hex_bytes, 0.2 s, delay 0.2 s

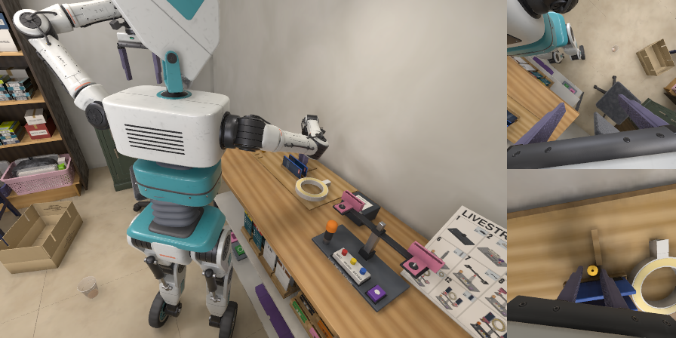R 314 673 1068, 0 100 0, 20 0 -98, 42. L -451 248 1011, 0 100 0, -98 0 19, 128. Base. Camera 720, 3 56 83, 100 -6 0

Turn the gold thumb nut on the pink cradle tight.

8017FF845800800800ACD800800800800800800000800800800
